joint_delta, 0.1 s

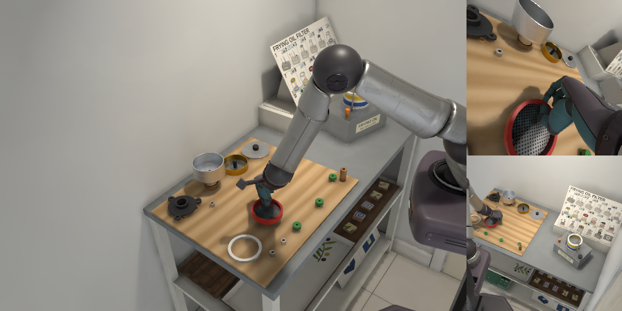R joints -19 60 -12 99 101 -23 -40, 570 -2 898, 0 0 -100, 64 -77 0, 0, tips 18 36 106, 19 53 108, 7 45 63, -10 41 56, -22 42 51. Torso joints 835. Base. Camera 198 854 1769, 39 -71 -59, -90 -42 -8

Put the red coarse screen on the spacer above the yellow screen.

R525455486537482521482501t501505497i500496497m500500500r500502499l501499500 B500500500
